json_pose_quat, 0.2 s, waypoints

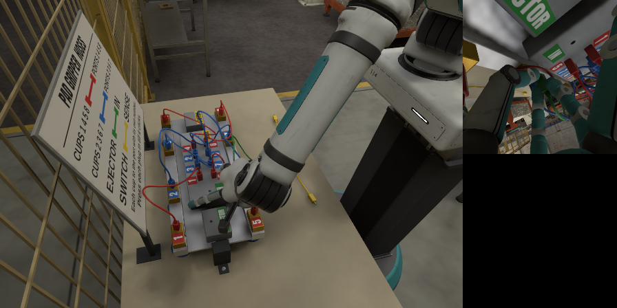R 586 109 120, 2 -64 -77, -2 -77 64, 13, tips 0 -14 147, 112 -36 130, 11 10 147, -11 10 147, -113 -37 129. Base. Camera 695 518 668, -16 -67 -73, -97 22 1
{"arm": {"position": [0.586, 0.109, 0.120], "rotation": [0.340, 0.940, -0.006, 0.012], "gripper": 0.013, "thumb": [0.000, -0.014, 0.147], "index": [0.112, -0.036, 0.130], "middle": [0.011, 0.010, 0.147], "ring": [-0.011, 0.010, 0.147], "little": [-0.113, -0.037, 0.129]}, "base": [0.000, 0.000, 0.000]}

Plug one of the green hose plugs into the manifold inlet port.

{"arm": {"position": [0.595, 0.113, 0.124], "gripper": 0.023, "thumb": [0.000, -0.015, 0.147], "index": [0.113, -0.037, 0.129], "middle": [-0.026, 0.005, 0.126], "ring": [0.026, 0.005, 0.125], "little": [-0.113, -0.036, 0.129]}}
